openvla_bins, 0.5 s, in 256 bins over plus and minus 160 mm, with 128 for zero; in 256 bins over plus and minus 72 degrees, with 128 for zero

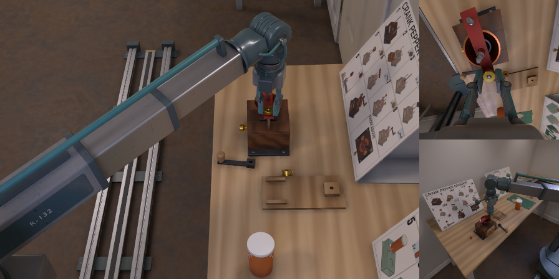R 147 -80 1361, 7 68 73, 96 16 -24, 24. Camera 1096, -7 -68 -73

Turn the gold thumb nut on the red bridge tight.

128 128 128 130 143 144 91
